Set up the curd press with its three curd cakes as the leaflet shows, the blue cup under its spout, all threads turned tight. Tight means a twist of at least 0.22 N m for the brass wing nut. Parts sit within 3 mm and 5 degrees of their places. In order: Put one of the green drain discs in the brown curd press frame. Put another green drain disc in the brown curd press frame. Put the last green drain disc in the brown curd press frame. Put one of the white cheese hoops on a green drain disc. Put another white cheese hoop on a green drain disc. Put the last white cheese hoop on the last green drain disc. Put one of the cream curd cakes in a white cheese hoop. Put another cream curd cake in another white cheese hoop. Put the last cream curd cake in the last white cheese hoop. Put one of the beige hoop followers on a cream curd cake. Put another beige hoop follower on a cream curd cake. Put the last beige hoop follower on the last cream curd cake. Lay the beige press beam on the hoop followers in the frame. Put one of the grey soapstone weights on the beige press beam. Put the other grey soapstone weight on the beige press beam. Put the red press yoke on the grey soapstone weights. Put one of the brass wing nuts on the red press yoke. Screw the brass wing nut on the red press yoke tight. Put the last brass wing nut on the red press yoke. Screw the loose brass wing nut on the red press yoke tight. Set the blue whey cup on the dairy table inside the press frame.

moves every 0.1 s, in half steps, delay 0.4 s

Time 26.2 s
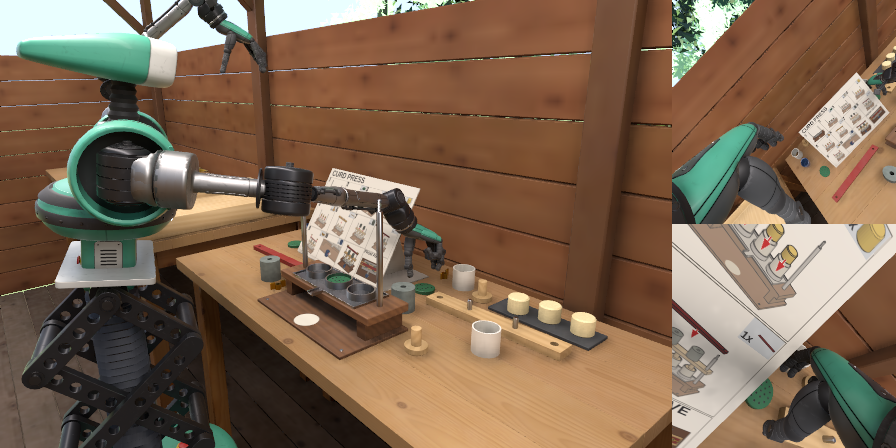C516 R553620552507599490586499551070t515504625i524589626m506589625r490540566l479539560e476551481 L432491626501600499407500463096t515512623i521394624m504394625r487393622l472396602e341492626

R505518514
R510538523
R508554524
R505556514
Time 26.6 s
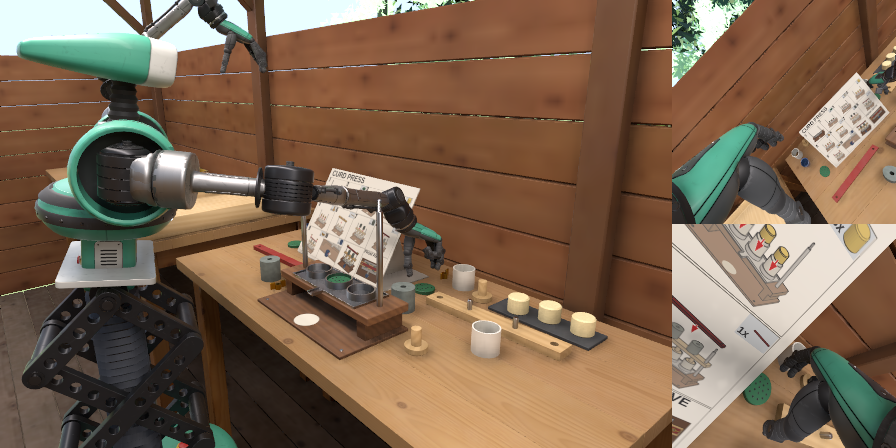C516 R553619551507599490586499551070t515504625i524589626m506589625r490540566l479539560e476551480 L432491626501600499407500463096t515512623i521394624m504394625r487393622l472396602e341492626

R502548506
R502534500
R500518500
hold
